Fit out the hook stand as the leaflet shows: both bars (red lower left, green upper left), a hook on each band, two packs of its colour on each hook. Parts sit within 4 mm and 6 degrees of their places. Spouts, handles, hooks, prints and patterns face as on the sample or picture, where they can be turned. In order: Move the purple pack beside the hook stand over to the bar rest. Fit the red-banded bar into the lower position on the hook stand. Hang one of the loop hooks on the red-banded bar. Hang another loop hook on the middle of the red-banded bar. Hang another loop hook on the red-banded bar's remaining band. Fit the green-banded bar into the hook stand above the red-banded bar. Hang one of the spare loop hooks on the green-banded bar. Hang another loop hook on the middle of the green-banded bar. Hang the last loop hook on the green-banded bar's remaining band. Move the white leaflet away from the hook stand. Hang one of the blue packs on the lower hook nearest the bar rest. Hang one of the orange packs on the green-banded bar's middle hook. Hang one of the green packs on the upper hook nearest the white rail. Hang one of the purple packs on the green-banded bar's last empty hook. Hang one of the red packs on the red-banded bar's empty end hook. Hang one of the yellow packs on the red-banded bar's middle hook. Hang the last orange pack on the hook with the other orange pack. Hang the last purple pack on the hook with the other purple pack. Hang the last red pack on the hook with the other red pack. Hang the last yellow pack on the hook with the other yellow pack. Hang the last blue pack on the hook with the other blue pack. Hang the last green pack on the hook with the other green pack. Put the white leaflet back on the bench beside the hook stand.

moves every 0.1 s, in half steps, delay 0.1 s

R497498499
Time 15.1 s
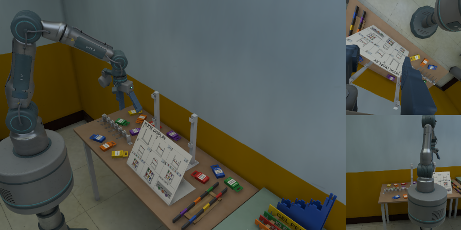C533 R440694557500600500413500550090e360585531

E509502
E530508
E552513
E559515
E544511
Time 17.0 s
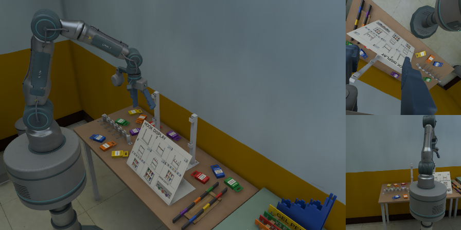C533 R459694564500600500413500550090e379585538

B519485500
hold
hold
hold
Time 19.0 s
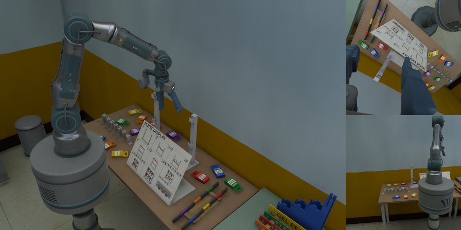C533 R491694556500600500413500550090e410585530

hold
hold
hold
hold
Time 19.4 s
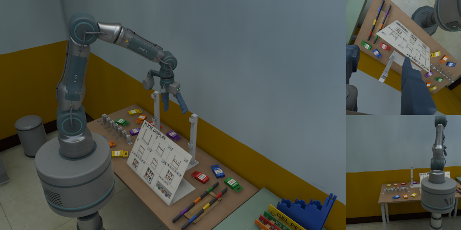C533 R495693554500600500413500550090e414585527

hold
hold
hold
hold
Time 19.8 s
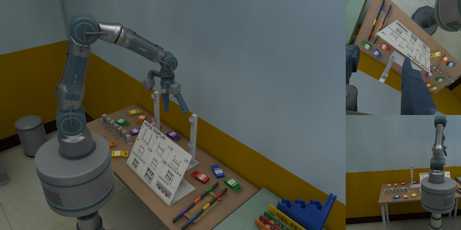C533 R496694554500600500413500550090e415585527

hold
hold
R498510513502494503500
R496524530502486508500
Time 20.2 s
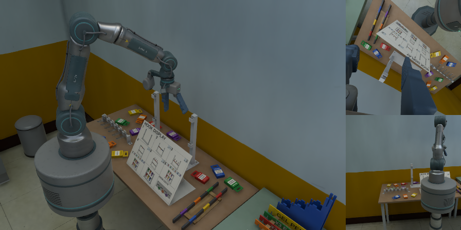C533 R495694554500600500413500549090e415585527

R498548554505476513500
R497566573506468517496
R495580586511464519500
R494584592513462518491
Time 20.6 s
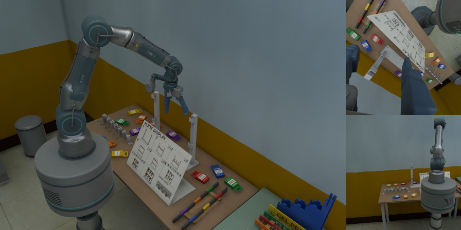C533 R496705566489599503406489532090e426590533

R493586594515460516500
R493586596515462513495
R495586596516464512500
R494586595519464510494
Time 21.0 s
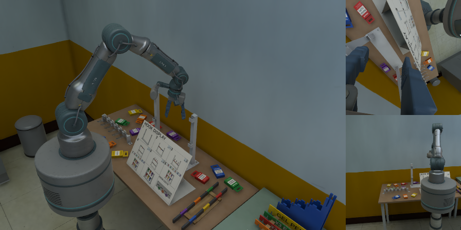C533 R495724586476597507403476504076e442601545

R494588594520464508500
R494590592522466505494
R496590592522468502500
R499590591524470502495
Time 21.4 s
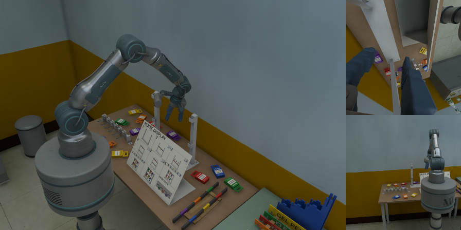C533 R494743606468594512407471475064e454617558

R500592590525472500500
R501594590527474500500
R500594589529476497500
R503596588528478494500
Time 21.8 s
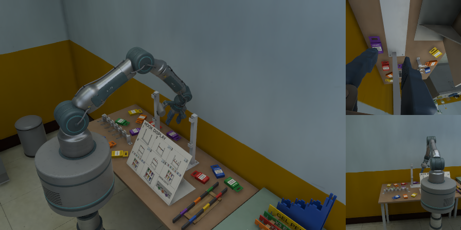C533 R495763625463591520415476452059e462635570

R503596586528480491500
R504596584528482490500
R506590574523484489500
R507580563521490488500
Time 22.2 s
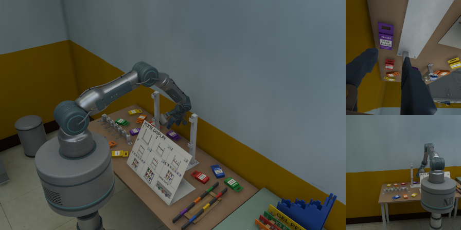C533 R495783643463588531423490437059e466657579

R506560545515494491500
R504538527508498494500
R504516511
R500502503503502497500
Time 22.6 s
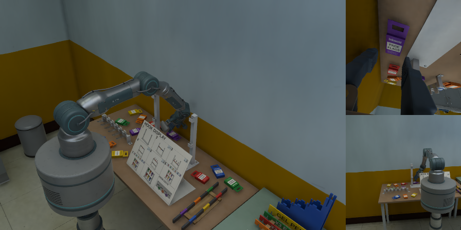C533 R497795651466587536426499433059e466672583

hold
R499496499
hold
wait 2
R496494499
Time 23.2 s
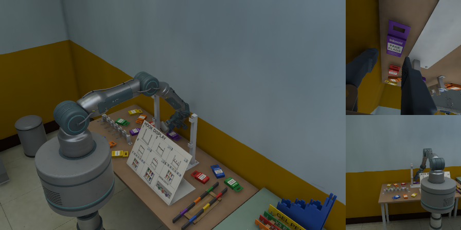C533 R497796651467587537426500433059e466673583

hold
hold
hold
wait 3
R496516504
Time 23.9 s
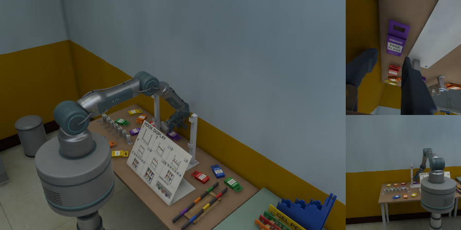C533 R497795651467587537426500433059e466672583

R495536509501500499500
R492548512
R494542510
R493536507
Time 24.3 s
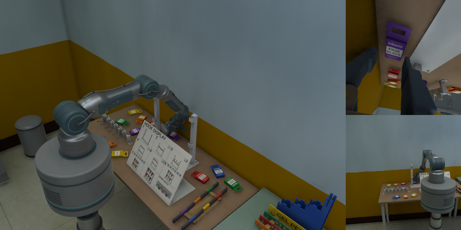C533 R496802653467587537426500433059e466679584

R495526506
R495514503
hold
hold
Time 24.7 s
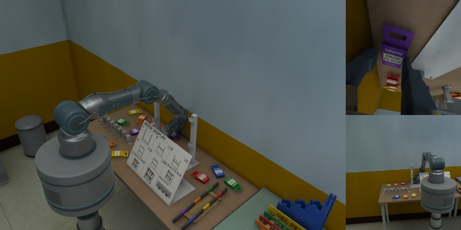C533 R495808654467587537426500433059e465686585

hold
hold
R497498500500500500486
hold
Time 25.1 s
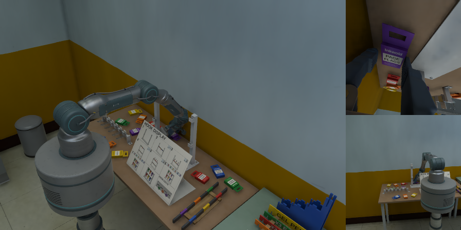C533 R495808654467587538426501433059e465686585

hold
hold
hold
R497496497500500500495
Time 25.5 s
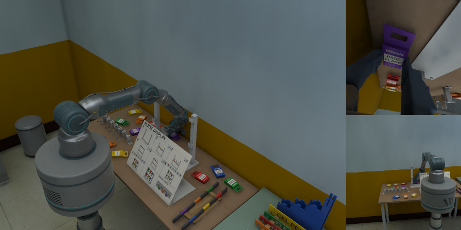C533 R495808655467587538426501433048e465686585

hold
hold
hold
R496478499
R495458493500502500500
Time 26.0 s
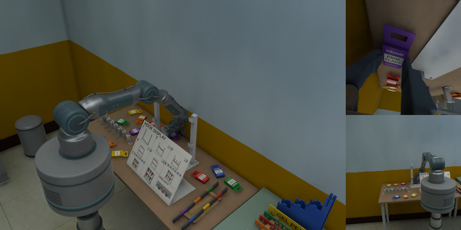C533 R495808654467587538426500433048e465686585

R496430475496502504500
R496410454492502509500
R509392437489502509500
R525386429488502508500
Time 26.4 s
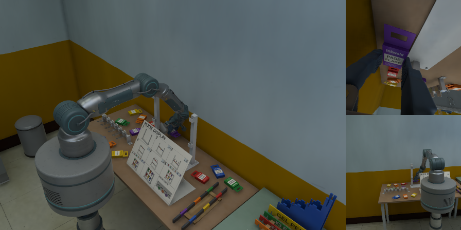C533 R495796650465586536424497435048e466672583

R540384427489502507500
R549386429490502503500
R554388431490504497500
R558390431489504495500
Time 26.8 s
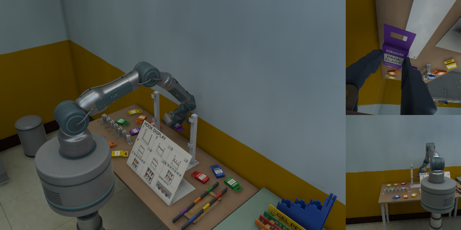C533 R503773635463587531423490437048e468654574

R563394429489502492500
R568398428487502491500
R575406423488506489500
R581418418490510490500
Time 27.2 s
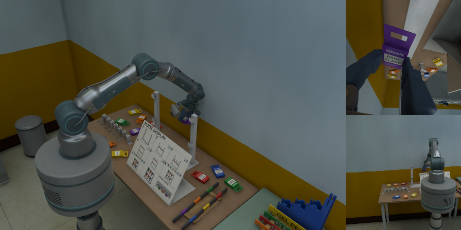C533 R516752621468591525421489439048e468640564

R589438410492514490500
R593458408494518491500
R591486401499524495500
R584510396502528497500
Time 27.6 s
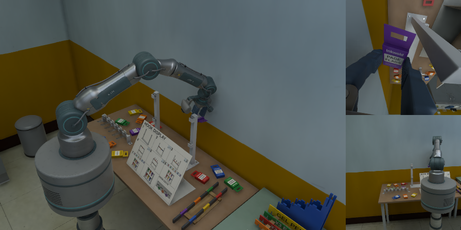C533 R535739603476594523415491448048e471636554

R575532392504532497500
R565548393504534500500
R558562398506536500500
R554570399508536500500
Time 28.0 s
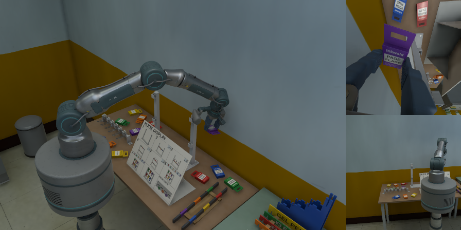C533 R551745581483594529406493468048e479643541

R548576400509536498500
R545578400509536497500
R544580402508538497500
R544582402508540494500
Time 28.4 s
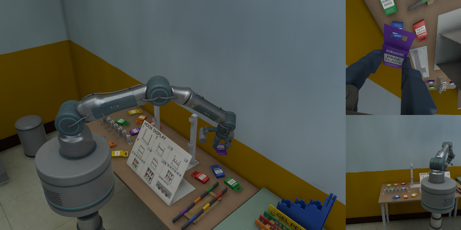C533 R563761560491592539400493493048e485655527

R541584401508540494500
R540584402505540493500
R538588402505540491500
R535590407506540490500
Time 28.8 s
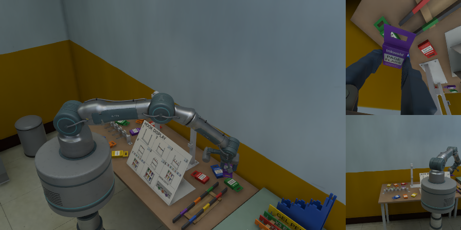C533 R572779540505589545402495521048e489669514

R529590418505538490500
R522584434503532492500
R512566459502522495500
R503546480501512497500
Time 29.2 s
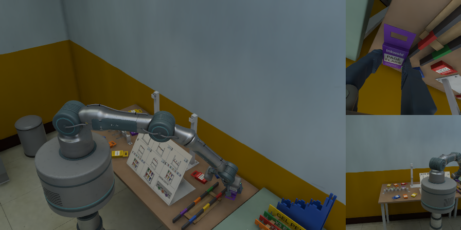C533 R579798523522587545411499545048e489685504

R500522496
R497504499499502498500
hold
hold
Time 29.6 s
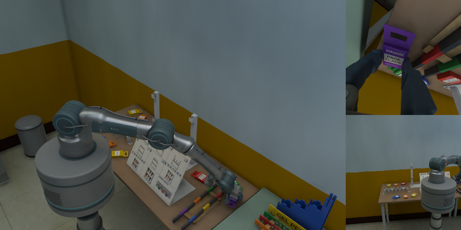C533 R580804520525586544414500550048e488692503

hold
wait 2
R496494500
hold
hold
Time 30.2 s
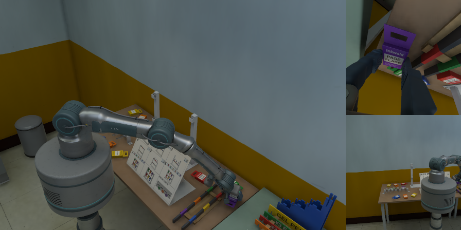C533 R580804520525586544414500550048e488691503

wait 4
R497504502
R497510502
R496510500
hold
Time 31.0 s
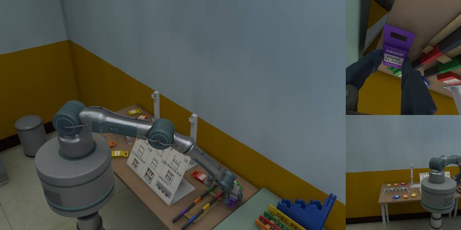C533 R580806520525586544414500550048e488693503

hold
R497494499
R497496499
R497500499
R497506499
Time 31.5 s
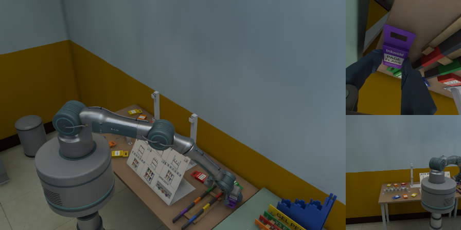C533 R580806520525586544414500550048e488693503

R497508499499498498500
R496510500
R496508500
R496496500
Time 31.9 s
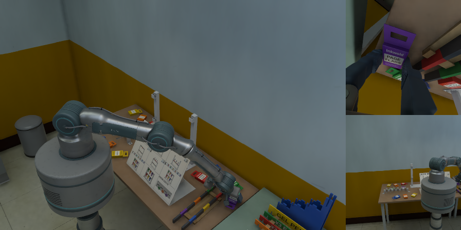C533 R580808520525586543413501549048e488696503

hold
hold
hold
hold
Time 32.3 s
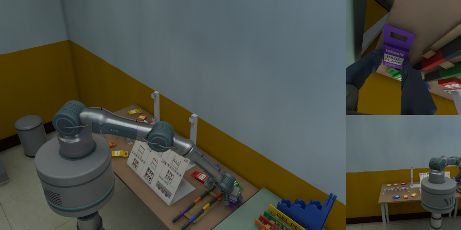C533 R580808520525586543413501550048e488696503

hold
R496496500500500500514
hold
hold
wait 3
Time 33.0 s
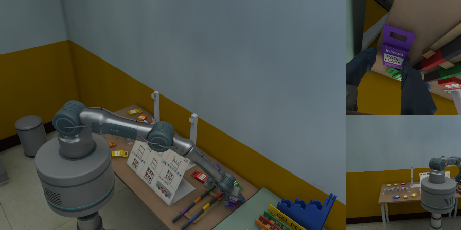C533 R580808520525586543413501550062e488696503

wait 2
R494490497
R488480495500502500500
R482466489499502503500
R479456487501506506500
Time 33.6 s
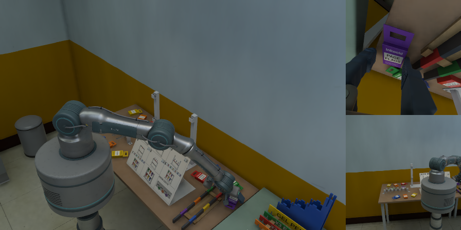C533 R579806520525587543414500550062e488693503

R477452488504520514500
R473456491506536525497
R474464491508550531500
R474474488508558533500
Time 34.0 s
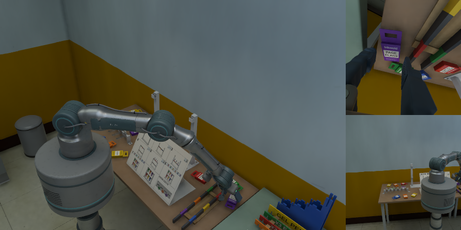C533 R575798517522588541425489565062e488680502

R475482486509562532492
R475486483509564530491
R475488483508566529500
R476488483507566528496
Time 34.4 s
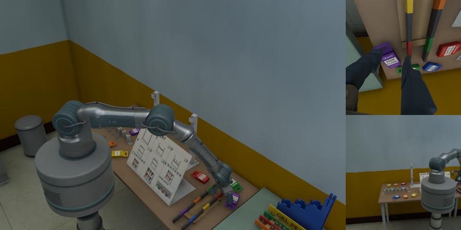C533 R570795514520591537466471589050e488673501

R475490483509564528500
R477490482508566527496
R477492481509566526500
R477490484508566525496
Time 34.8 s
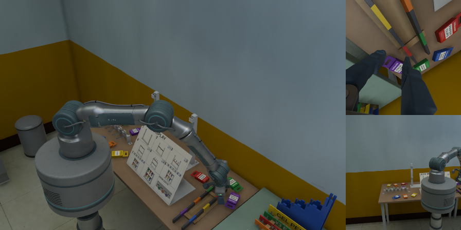C533 R566793511519592533517463592042e487667500

R474492483507566525500
R475492483508568523495
R475492482508568521500
R475494484507568522496
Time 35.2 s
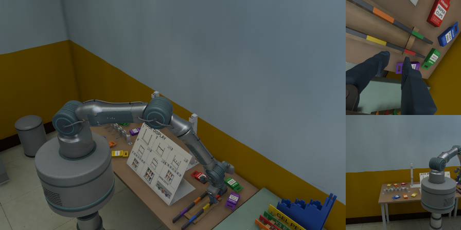C533 R561792507518594530563465569033e486662499

R475496483507568521500
R474496485507568521500
R472496484507568520500
R474496484507568518500
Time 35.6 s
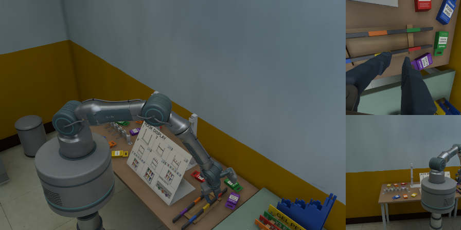C533 R557792504518595526593475528029e485658498

R475498485507570519500
R474498486508570517500
R474498484508568516500
R472498483506568515500
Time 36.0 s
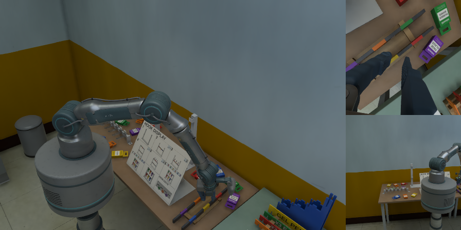C533 R552792501518596523597487478029e483655497

R474502486506566515500
R477504490505562513500
R483508491503548510500
R489508495502530506500
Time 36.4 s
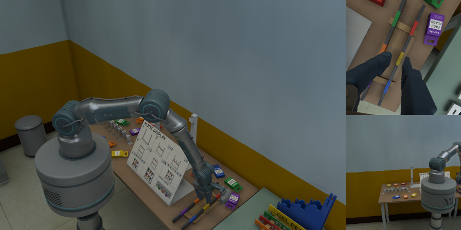C533 R547793498518596519578498437029e483653497

R493506498503514503500
hold
hold
hold
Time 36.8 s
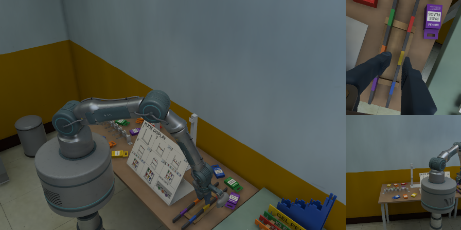C533 R547794497518597519571500430029e483653497

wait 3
R501518501
R506538503
R506548503
R504542504
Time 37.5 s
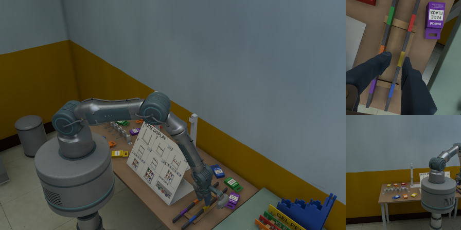C533 R547799498518597519571501430029e484657497

R500534506
R497528506
R497514503
R497504500
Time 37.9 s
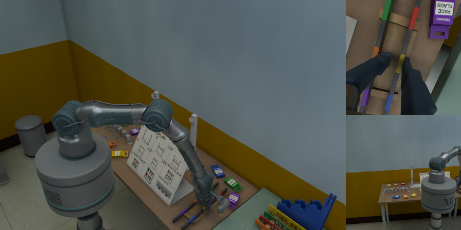C533 R548807499518597519571501430029e486665497

hold
hold
R497496500500502500470
hold
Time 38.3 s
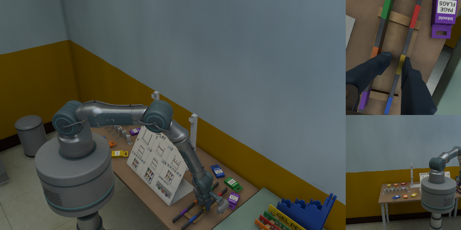C533 R548808499518597519571500430029e486665497

hold
hold
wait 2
R499480499
R499462499500498497500
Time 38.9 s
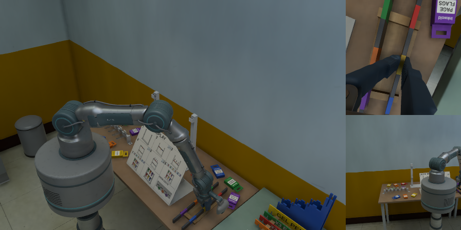C533 R548808499518597518571500429009e486665497

R500442503500492497500
R499432510499486499500
R502416526494470497500
R505402541492452497500
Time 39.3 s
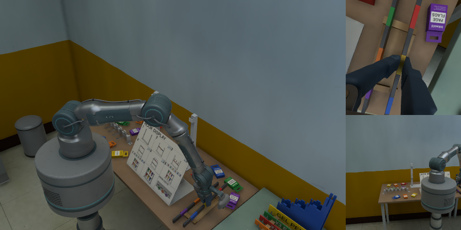C533 R549798500518596519574499433009e484657498

R506394556489440496500
R504394563488434496500
R502396570487432495500
R498398572486432496500
